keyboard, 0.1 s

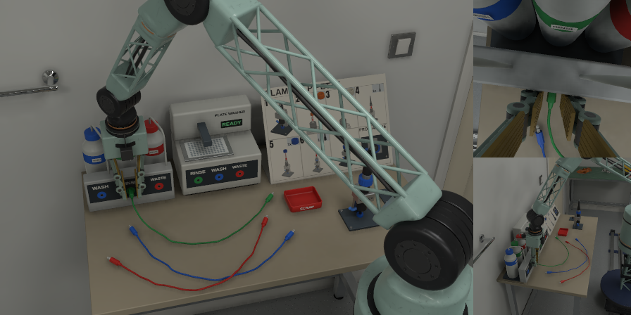R -309 1151 1367, -2 100 8, 97 0 24, 30. Camera 1230, 0 60 80, 100 0 0

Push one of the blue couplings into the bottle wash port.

> r2 s1
